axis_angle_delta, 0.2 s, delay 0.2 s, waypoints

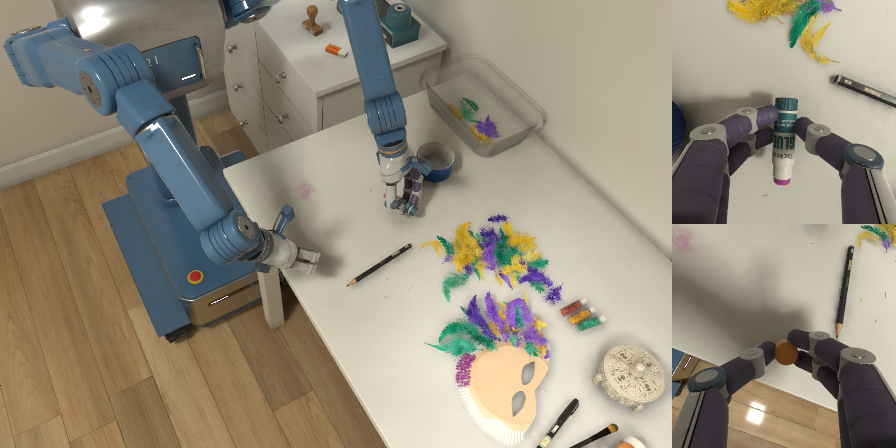R 634 75 63, -8 60 -80, 90 39 20, 11, tips 0 -15 145, 12 11 146, -12 15 147. L 612 335 48, 28 15 -95, 43 -90 -1, 14, tips 0 17 146, 12 -13 146, -12 -15 146. Camera 1190 -192 1022, -50 31 -81, 50 87 2

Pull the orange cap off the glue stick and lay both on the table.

right position: -0.7 0.2 -4.0; rotation: -0.05 0.84 -0.54 8.9; gripper: 0.0; thumb: 0.0 1.7 -0.7; index: 0.0 -1.1 -0.4; middle: 0.0 -1.8 -0.8
left position: -1.6 2.5 -2.5; rotation: 0.89 -0.16 -0.43 6.4; gripper: 0.0; thumb: 0.0 -1.1 -0.4; index: 0.0 0.9 -0.3; middle: 0.0 0.9 -0.3
